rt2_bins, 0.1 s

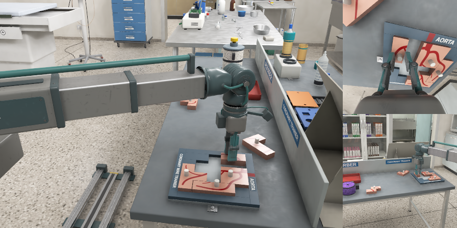R 726 329 45, 0 0 -100, 23 -97 0, 25. Base. Camera 666 -429 537, -13 89 -44, 99 15 -1

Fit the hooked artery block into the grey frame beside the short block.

0 128 128 130 128 128 128 189 128 128 128
